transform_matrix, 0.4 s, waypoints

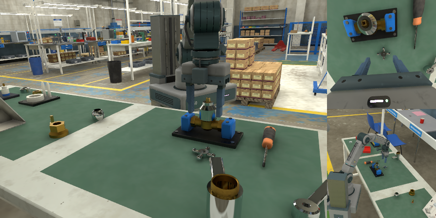R 526 -327 121, 0 0 -100, 90 43 0, 66. Base. Camera 964 -731 325, -80 51 -32, 54 84 -4
matrix: -0.430 0.903 0.004 0.526 0.903 0.430 0.002 -0.327 0.000 0.004 -1.000 0.121; gripper: 0.066
base: 0.000 0.000 0.000

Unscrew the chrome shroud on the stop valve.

matrix: 0.417 0.909 0.004 0.503 0.909 -0.417 -0.001 -0.307 0.001 0.004 -1.000 0.156
